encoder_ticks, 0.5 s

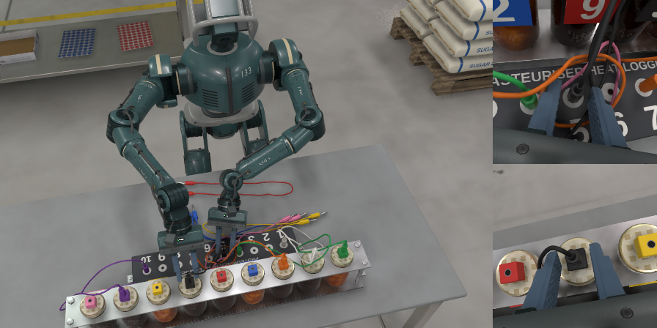R joints 107 24 -111 53 93 -57 31, 732 -222 1011, 60 1 -80, 0 -100 0, 31. L joints 92 0 -104 72 53 -54 70, 614 -109 891, 67 -24 -70, -34 -94 0, 29. Torso joints 319. Base. Camera 1271 -176 2050, -64 13 -76, 21 98 -1
3270,2318,787,2646,3107,1403,2402,31,3094,2051,866,2868,2650,1435,2847,29,319,0,0,2048

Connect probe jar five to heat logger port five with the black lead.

3300,2335,792,2684,3102,1377,2421,36,3122,2074,877,2925,2664,1403,2860,36,320,0,0,2048
